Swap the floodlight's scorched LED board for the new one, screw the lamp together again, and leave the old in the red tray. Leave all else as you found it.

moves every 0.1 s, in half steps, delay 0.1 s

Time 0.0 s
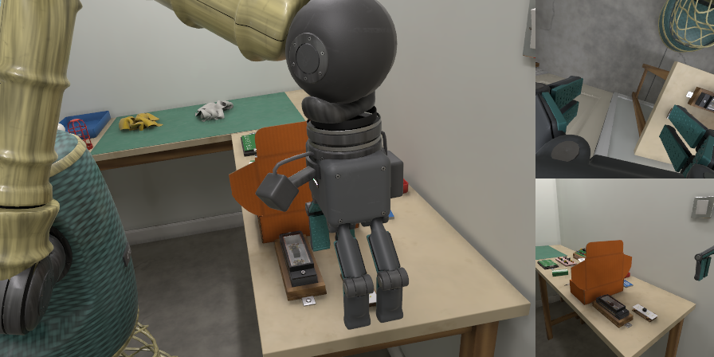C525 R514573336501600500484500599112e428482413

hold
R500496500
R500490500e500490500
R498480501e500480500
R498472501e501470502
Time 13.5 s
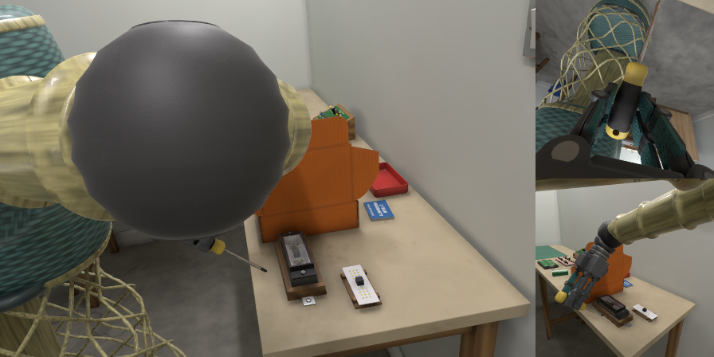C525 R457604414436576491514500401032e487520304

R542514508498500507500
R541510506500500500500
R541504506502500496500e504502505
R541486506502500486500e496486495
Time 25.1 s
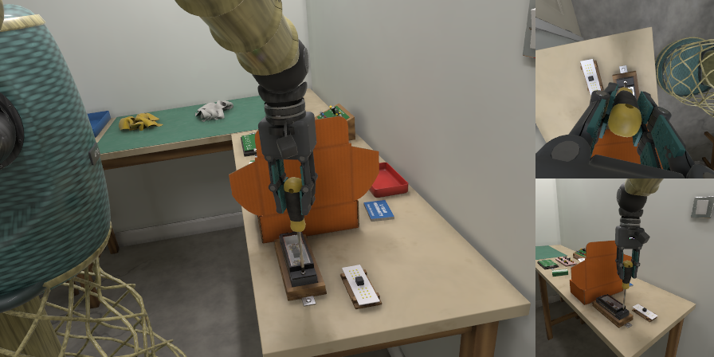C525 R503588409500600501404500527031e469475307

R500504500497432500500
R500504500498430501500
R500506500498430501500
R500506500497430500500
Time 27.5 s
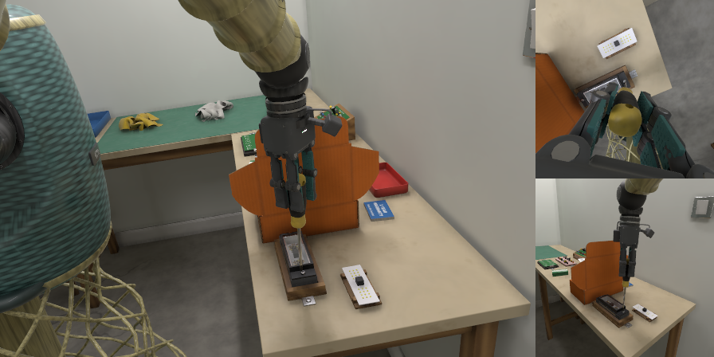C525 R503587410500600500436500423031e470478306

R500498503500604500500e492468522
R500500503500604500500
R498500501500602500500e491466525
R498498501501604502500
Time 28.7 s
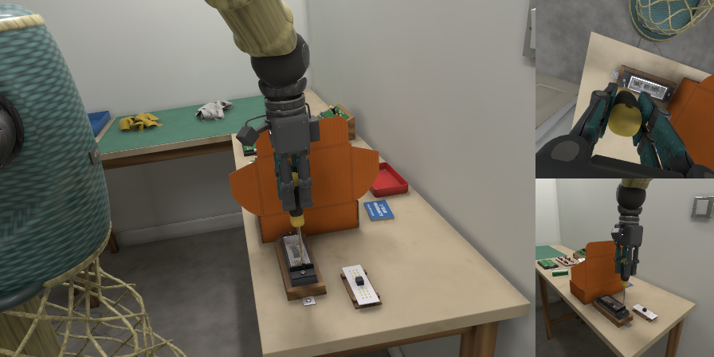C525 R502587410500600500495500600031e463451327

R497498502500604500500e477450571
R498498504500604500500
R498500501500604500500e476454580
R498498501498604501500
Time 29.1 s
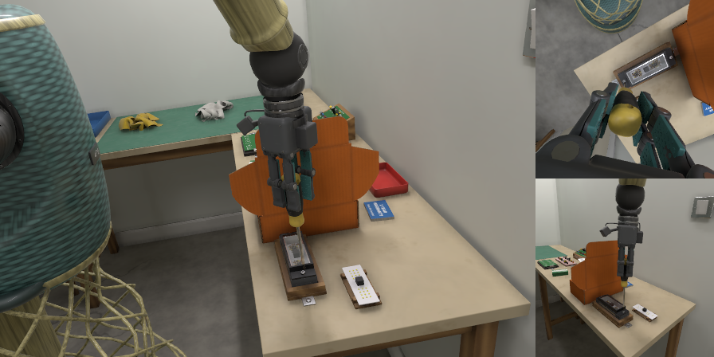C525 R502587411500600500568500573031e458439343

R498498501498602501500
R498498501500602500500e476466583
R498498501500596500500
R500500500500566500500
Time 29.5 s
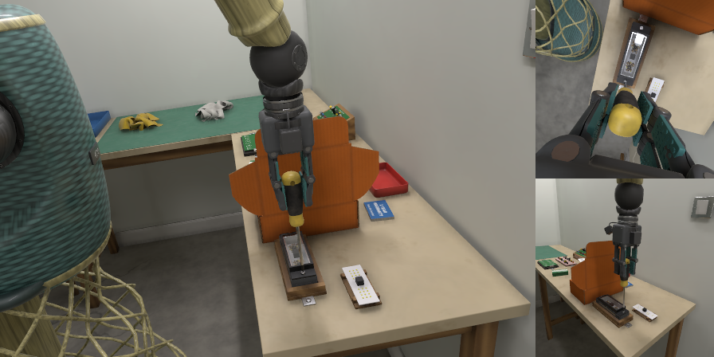C525 R502586411500600500600500503031e453431362

R500500500500532500500
hold
hold
R500500500500500500500
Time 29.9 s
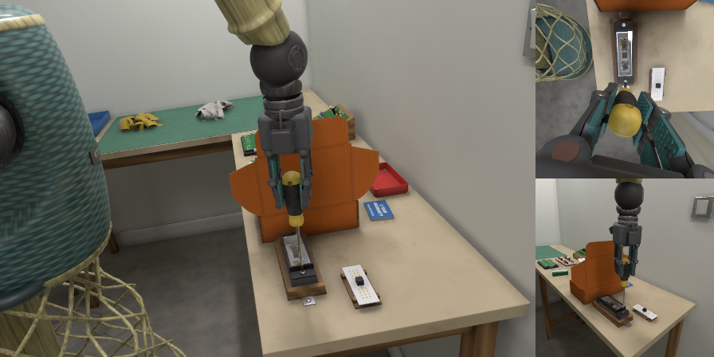C525 R502586411500600500598500480031e450428370

hold
R500500503
R501502504
R501506504
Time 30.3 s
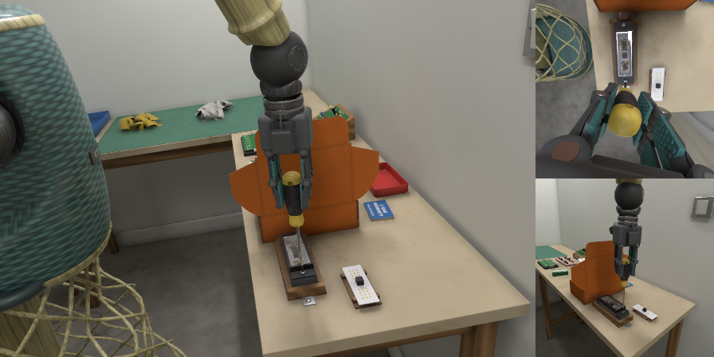C525 R502587411500600500598500480031e451428371

R500512503
R498512501500492500500
R497508500500480500500e511510479
R497508500500462500500
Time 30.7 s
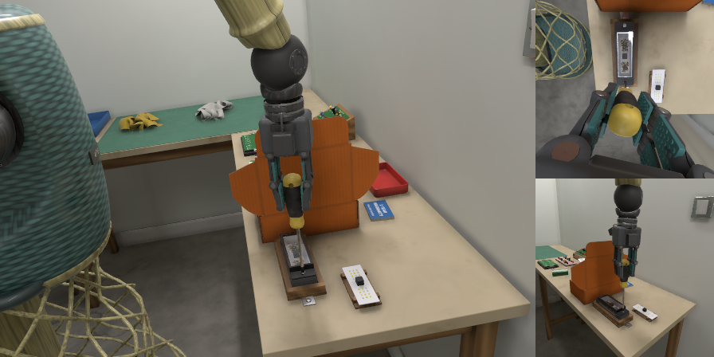C525 R502588412500600499599499484031e452429372

R498508497501442502500
R498508497501432502500e520524435
R496508498501428502500e523528429
R496508498501426502500e524530430
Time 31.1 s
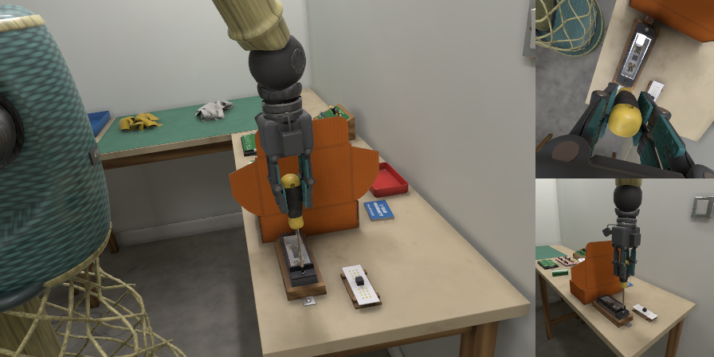C525 R502588411501600499596499528031e454431362

R498506497501426502500e524534427
R498506497501426502500
R498506497502428503500
R499506496501428502500e524544430
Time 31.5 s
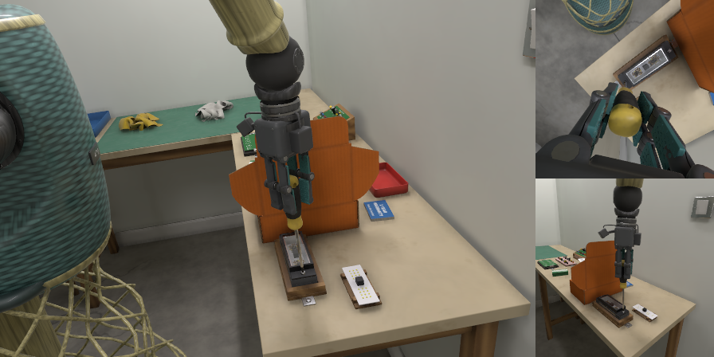C525 R501588411501600499567500575031e457437349

R498506497501426502500
R500506497501426502500
R500506497500426503500e521546443
R500506497500426503500
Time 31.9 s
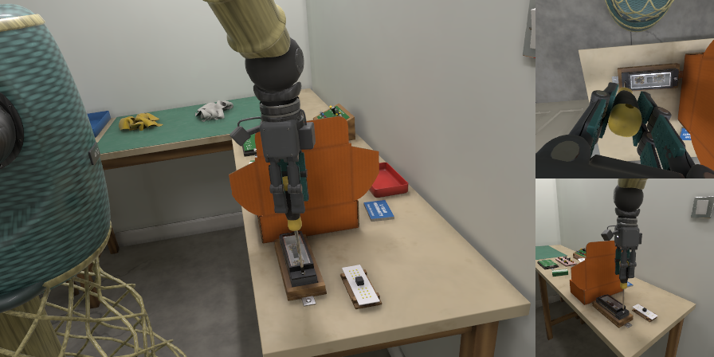C525 R501588410501600500517500599031e460444336

R500506497501428502500e517546448
R500506497501428502500
R500506497501426502500e516544456
R502506499500426503500e516544459
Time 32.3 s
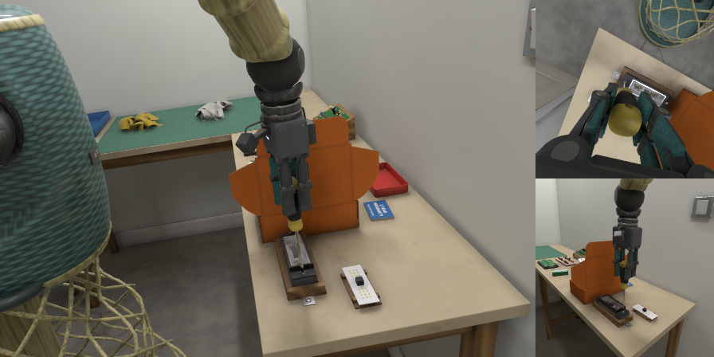C525 R501588409501600500463501593031e463453325

R502506499500426503500
R500506500501426502500e514540466
R500506500500428500500e515540470
R501506502501426502500
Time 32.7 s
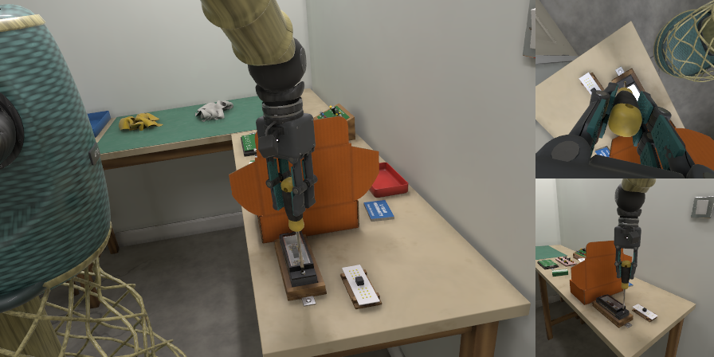C525 R502588409501600500419501559031e466460318

R503506500500426503500
R501506502501426502500e511536476
R498506501501426502500
R498506501501426502500e511536479
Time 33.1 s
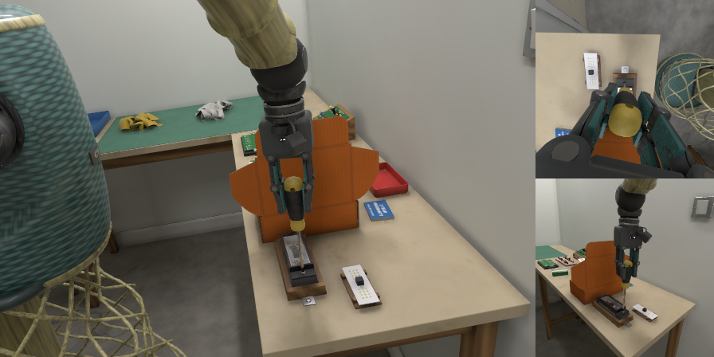C525 R502588409501600499400501500031e468468312

R498506501501428502500
R500506503500428503500e512532483
R500506503500426503500
R498506501500426503500
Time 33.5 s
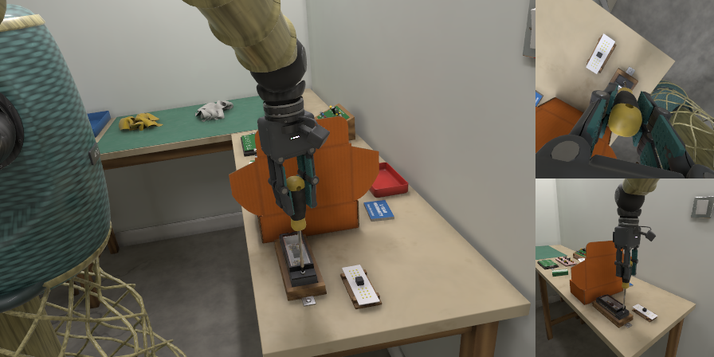C525 R503588410502600499411501454031e469472310

R497506502500426503500e509532483
R497506502500428503500
R497506500500428503500
R496506501500426503500e508526488
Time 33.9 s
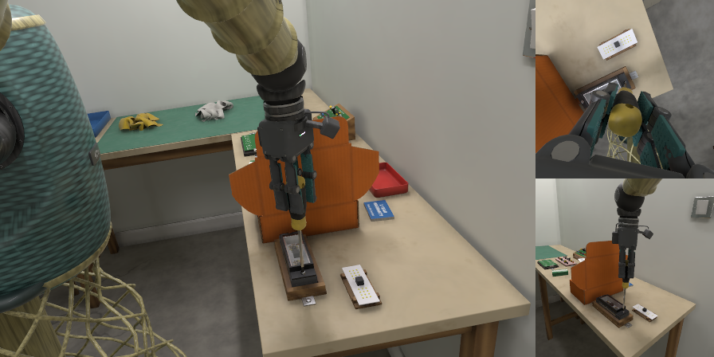C525 R503588410502600500449501414031e471477307

R496506501498426504500
R498506501498444504500
R497506500498474504500
R497506500500492503500
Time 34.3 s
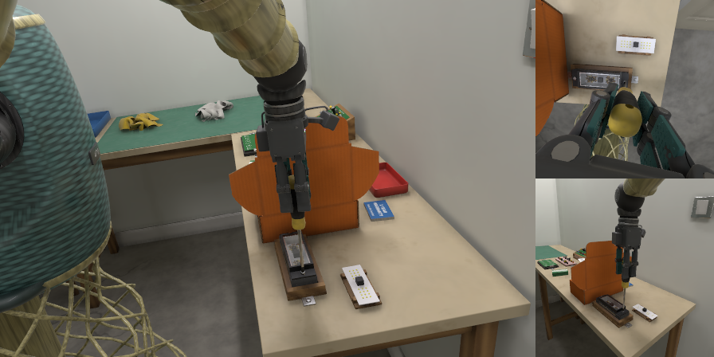C525 R503588411501600500492500400031e472481305

hold
hold
R497496500
R497488500
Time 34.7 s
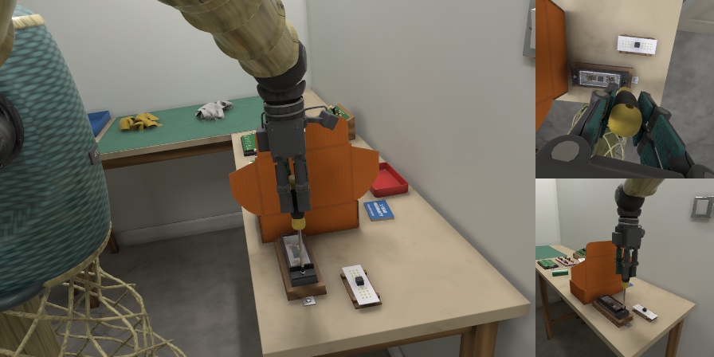C525 R502588410501600500494501400031e472481304

R497488500
R500492500498508501500e500500500
R501498502500544500500e498492504
R501500502500584500500
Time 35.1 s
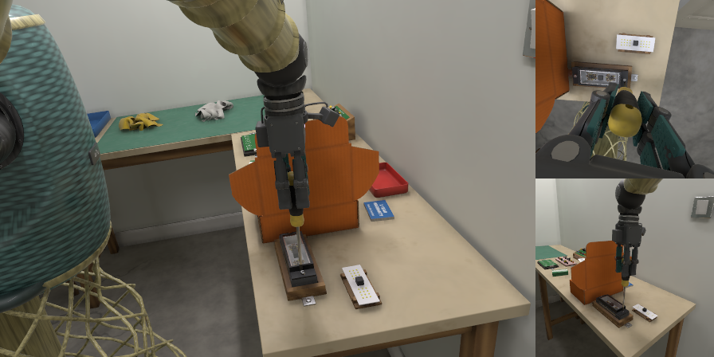C525 R502586410500600500487500401031e471481304

R498498501500600500500e494472515
R497496502500602500500
R498500501500604500500e492470519
R501500502500604500500
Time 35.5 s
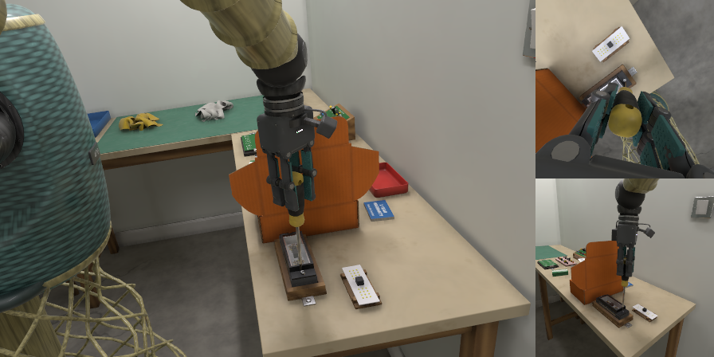C525 R502586410500600500422500437031e470475307

R500500500501604502500e491466525
R498498501501604502500
R498498501500602500500e491462530
R500498503498602501500
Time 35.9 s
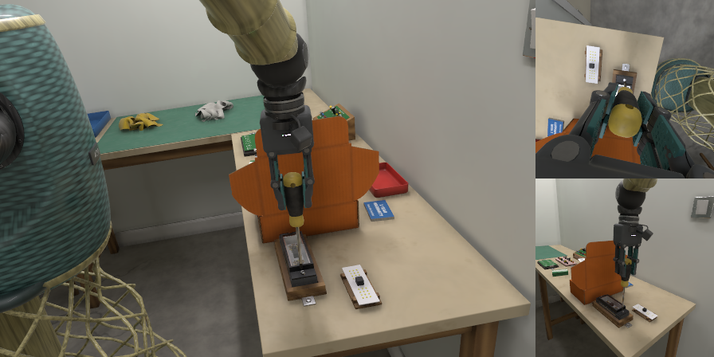C525 R502586410500600500401500512031e468467313

R500498503500604503500e489458534
R500498500500604500500
R500498500500604500500e485454542
R498498501500604500500
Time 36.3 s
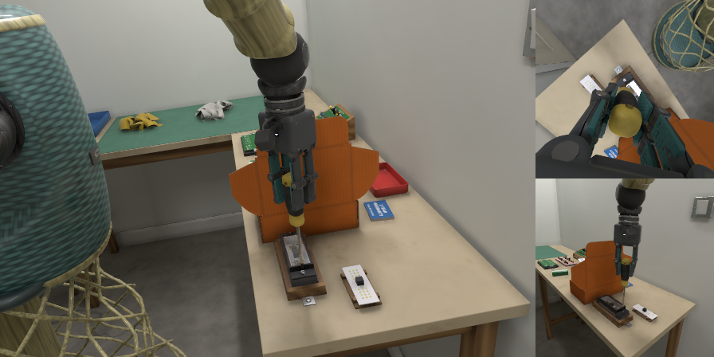C525 R502586410500600500439500579031e465457321

R500500503500604500500e482450555
R500500503500604500500
R498498501500602503500e480452565
R498496501500602503500e478452566
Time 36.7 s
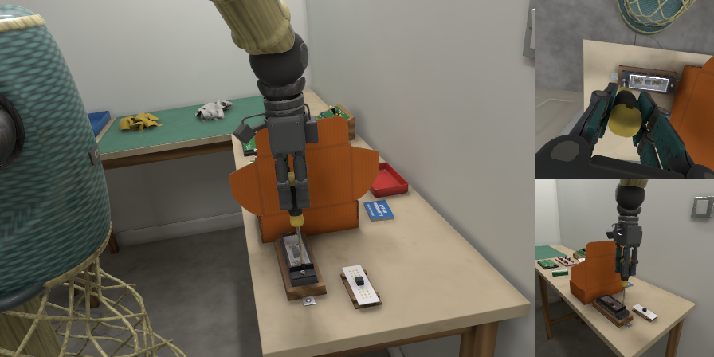C525 R502586411500600500515500599031e461446333

R498498501500604500500e477452574
R500500500500604500500
R498500501498602501500e476458585
R498498501498604501500
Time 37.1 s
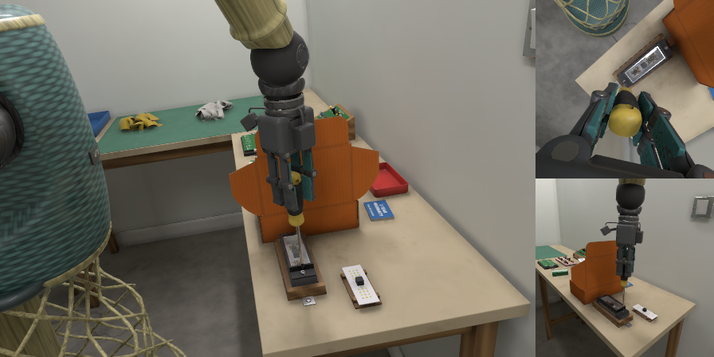C525 R502586411500600500587500550031e455434354

R500498500500604500500e474466587
R500498500500596500500
R500500500500564500500
R500500500500530500500e493494523
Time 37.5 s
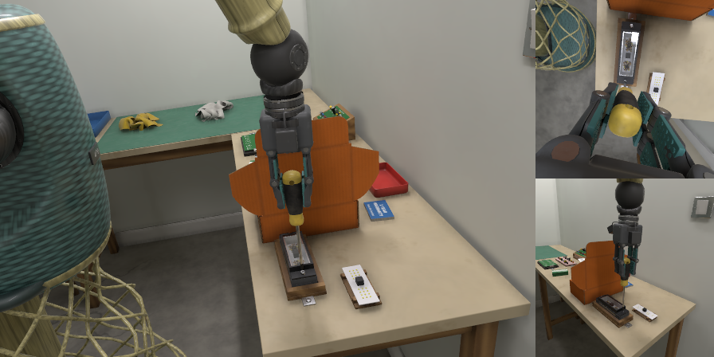C525 R502586411500600500599500488031e450428368

R500500500500512500500
hold
hold
hold
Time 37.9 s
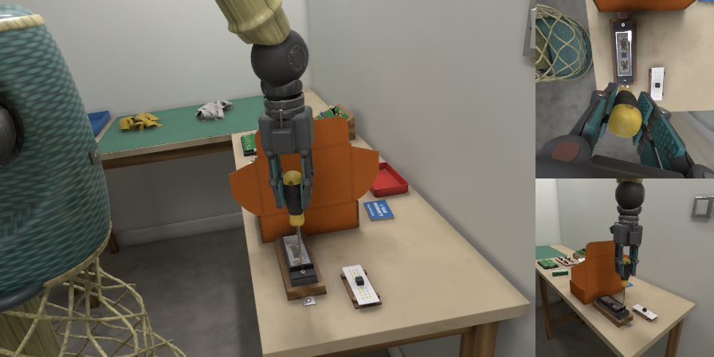C525 R502586411500600500598500480031e450427372

R498500501
R500504500
R500510500
R498514501500498500500
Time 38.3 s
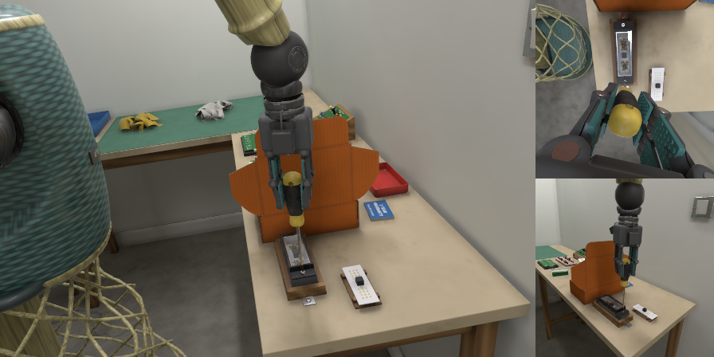C525 R502587411500600500598500480031e450428372

R498510501500486500500
R497506500500470500500e512510473
R497506500500440500500
R498506497501410502500e525528419
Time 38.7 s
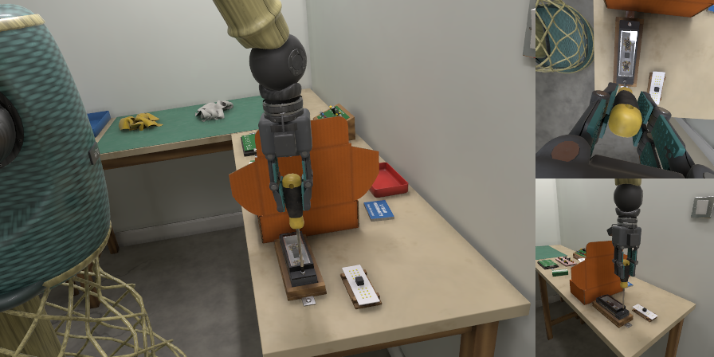C525 R502588411501600499600499497031e451429371

R498506497501398502500e530538402
R498506497501396502500
R498506497501396502500e531548404
R497506500501396502500e533554403
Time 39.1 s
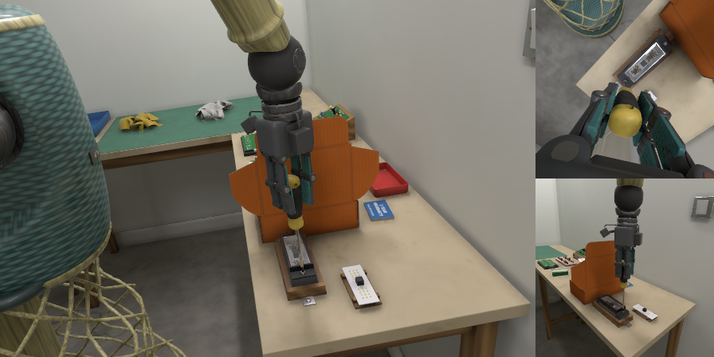C525 R502588410501600499574500567031e455434354

R499506498501396502500e531558407
R500506497501396502500e527560412
R500506497501396502500e526562420
R500506497501396502500e524560427
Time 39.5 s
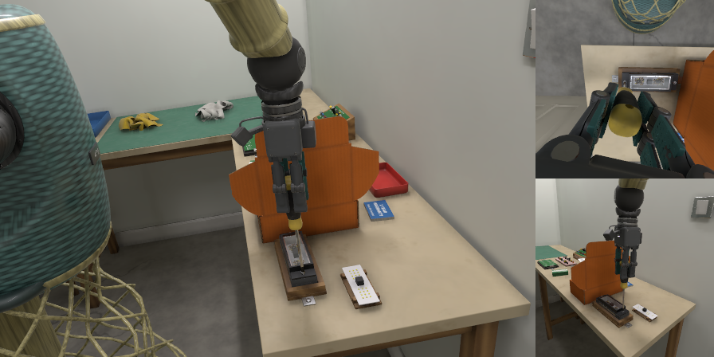C525 R501588410501600499505501600031e461445336

R502506499501396502500e522560434
R500506500501396502500
R500506500501396502500e519556447
R500506500501396502500
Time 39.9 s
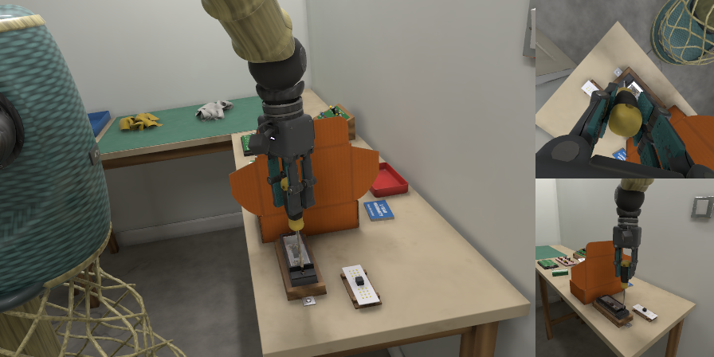C525 R502588410501600499433501574031e465456323

R500506500501396502500e517556454
R501506502501396502500
R501506502502396503500e514550463
R500506503502398503500e513550464
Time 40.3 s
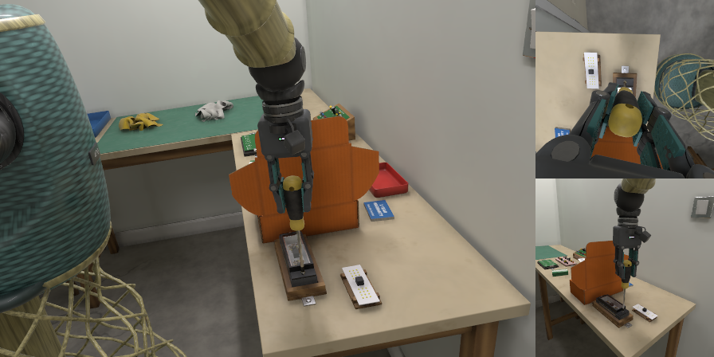C525 R502588410501600499400501504031e468465315

R498506501501396502500
R497506502501394502500e511542476
R497506502500396503500
R498506501500396503500e511540479
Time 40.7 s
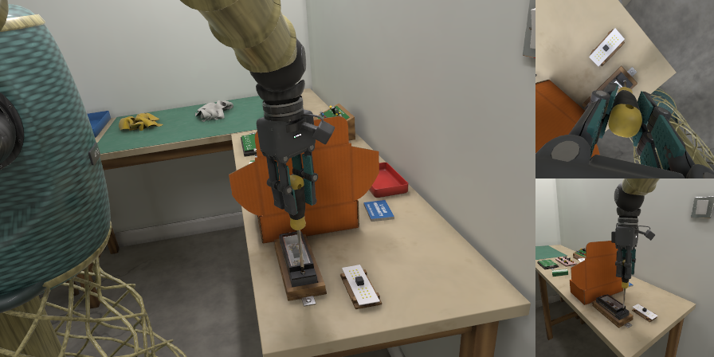C525 R502588410501600500427501432031e470473309

R498506501500396503500
R497506500500404503500e509534483
R497506500501440502500
hold
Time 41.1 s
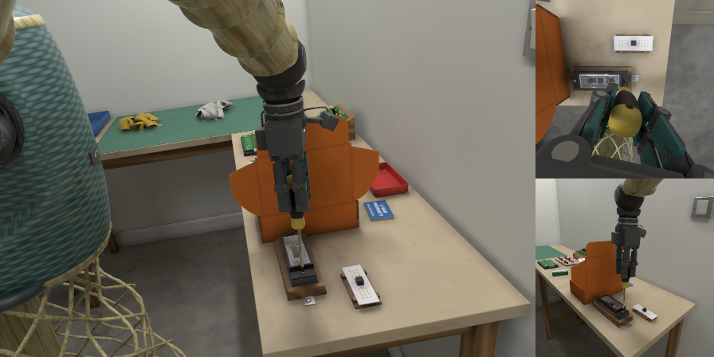C525 R502588411501600500490500401031e472480305

R498506501500496503500
hold
hold
R499496498
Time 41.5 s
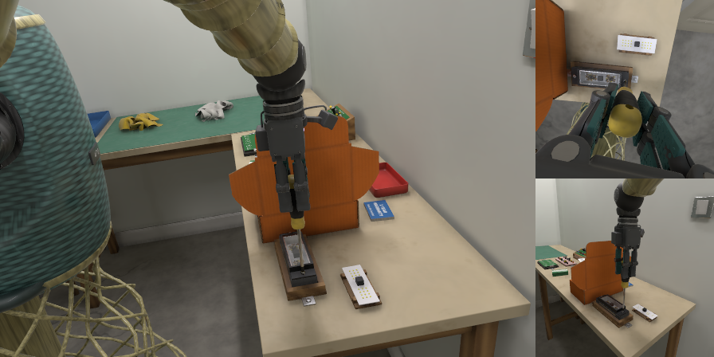C525 R502588411501600499494500400031e472481305

R499488498
R497486500
R498492501500508500500
R501498502500544500500
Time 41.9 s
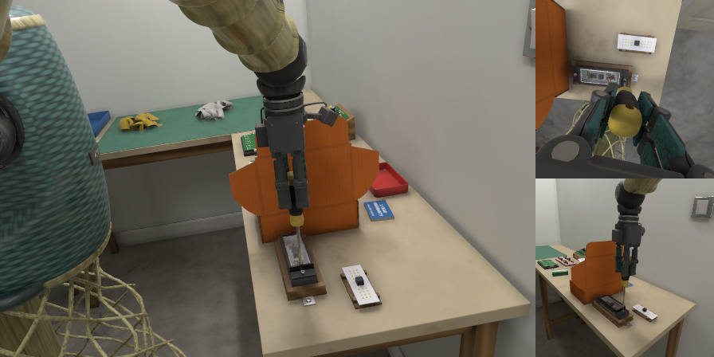C525 R502586410500600500493500400031e471480304

R501500502500582500500e497478512
R498498501500600500500
R498498501500604500500e492470519
R498498501500604500500
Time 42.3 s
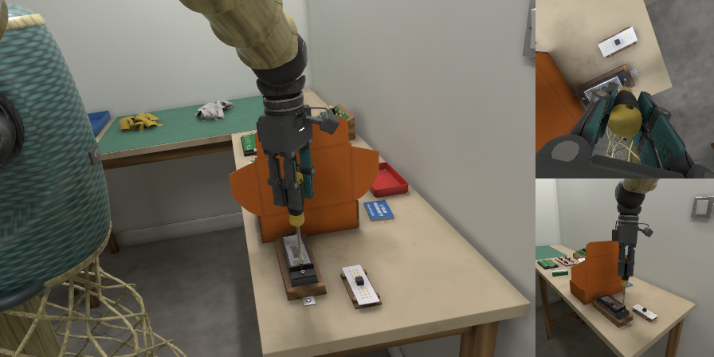C525 R502586410500600500436500423031e470476307

R500500500501604502500e492468522
R501498502501602502500
R500500500498602501500e493464526
R498498501498604501500
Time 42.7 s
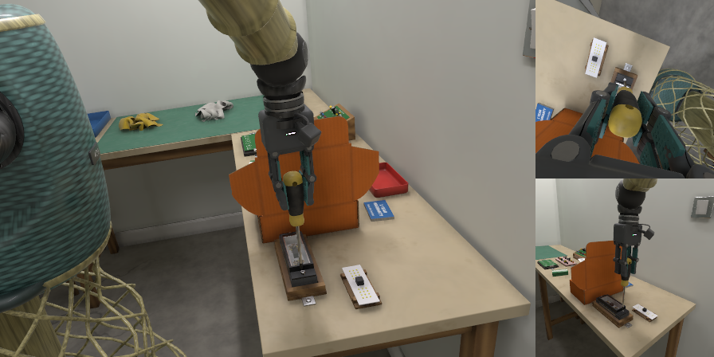C525 R502586410500600500400500492031e468468312

R498498501500604500500e488458533
R500498503500604500500
R500500500500604500500e487456541
R500498500500604500500
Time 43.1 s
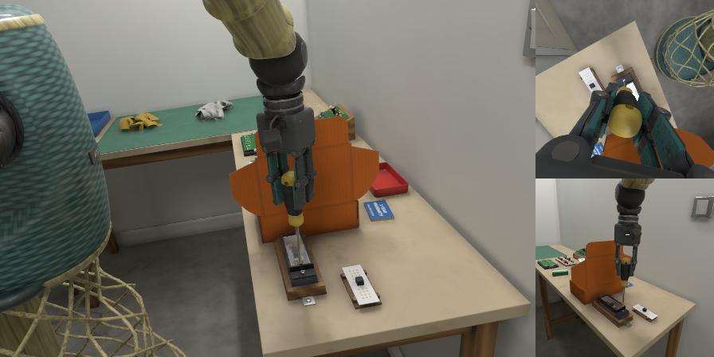C525 R502586410500600500425500566031e465459319

R498498501501602502500e483452549
R498498501501604502500e482452555
R500500500498604501500
R500500500498602501500e478450569
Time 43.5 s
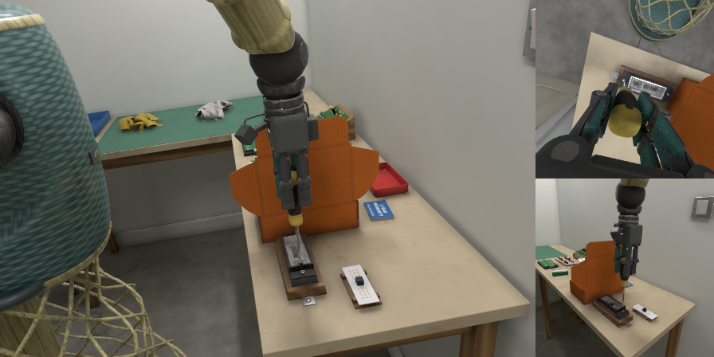C525 R502586410500600500495500600031e462448330

R500498503500604500500
R498498501500604500500e476452575
R500498500500602500500
R500498500500602500500e476460583
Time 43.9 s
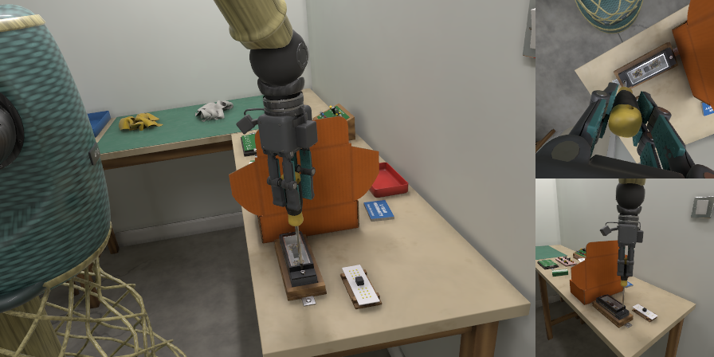C525 R502586410500600500568500573031e456437346

R500498500498604501500
R500498500498604501500e476470585
R500500500500596500500
R500500500500564500500
